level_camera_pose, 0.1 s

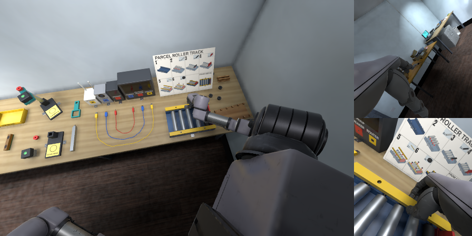R 90 849 443, -5 100 -6, -19 5 98, 18, tips 15 30 124, 22 63 125, 5 62 125, -12 43 56, -28 40 51. L -487 627 -348, 4 89 -45, 36 41 84, 96, tips 15 12 123, 26 -105 124, 5 -106 125, -16 -106 122, -40 -102 103. Base. Head -60 68. Camera 924, 0 93 37, 100 0 0
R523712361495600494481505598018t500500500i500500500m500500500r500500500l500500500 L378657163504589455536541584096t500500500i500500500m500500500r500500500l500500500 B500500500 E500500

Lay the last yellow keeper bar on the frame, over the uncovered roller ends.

R522713361495600494481505598003t506534485i499482493m500482491r500499500
